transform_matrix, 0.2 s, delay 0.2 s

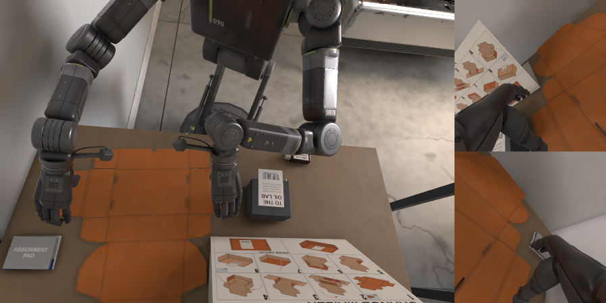R 685 -204 875, 3 -25 -97, 94 34 -6, 96, tips 15 -12 123, 21 104 125, 4 107 125, -13 107 122, -28 104 102. L 514 160 897, -10 3 -99, -89 -45 8, 96, tips 15 12 123, 21 -106 124, 4 -107 125, -13 -107 121, -28 -105 102. Base. Camera 695 185 1570, -42 -7 -90, -38 92 10
right matrix: -0.349 0.937 0.028 0.685 0.905 0.344 -0.250 -0.204 -0.244 -0.062 -0.968 0.875; gripper: 0.096; thumb: 0.015 -0.012 0.123; index: 0.021 0.104 0.125; middle: 0.004 0.107 0.125; ring: -0.013 0.107 0.122; little: -0.028 0.104 0.102
left matrix: 0.445 -0.890 -0.100 0.514 -0.893 -0.450 0.031 0.160 -0.073 0.075 -0.994 0.897; gripper: 0.096; thumb: 0.015 0.012 0.123; index: 0.021 -0.106 0.124; middle: 0.004 -0.107 0.125; ring: -0.013 -0.107 0.121; little: -0.028 -0.105 0.102
base: 0.000 0.000 0.000

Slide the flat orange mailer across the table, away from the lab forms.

right matrix: -0.349 0.937 0.027 0.685 0.905 0.344 -0.250 -0.206 -0.244 -0.063 -0.968 0.849; index: 0.021 0.107 0.124; little: -0.029 0.105 0.102
left matrix: 0.453 -0.887 -0.088 0.513 -0.889 -0.457 0.034 0.158 -0.071 0.062 -0.996 0.855; ring: -0.013 -0.107 0.122; little: -0.029 -0.104 0.102
